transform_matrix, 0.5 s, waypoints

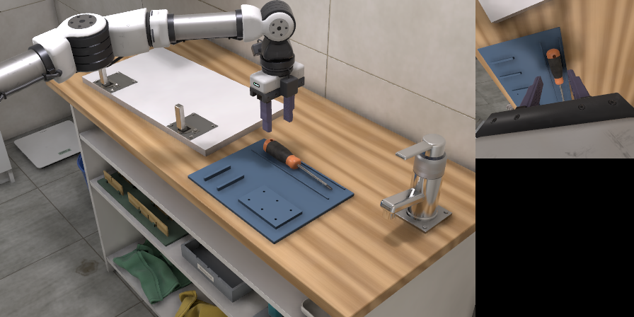R 924 72 104, 1 0 -100, 95 32 0, 50. Camera 481 -944 778, 27 78 -57, 94 -35 -4
matrix: -0.324 0.946 0.006 0.924 0.946 0.324 -0.002 0.072 -0.004 0.005 -1.000 0.104; gripper: 0.050

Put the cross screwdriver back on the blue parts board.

matrix: -0.324 0.946 0.004 0.924 0.946 0.324 -0.002 0.072 -0.003 0.003 -1.000 0.119
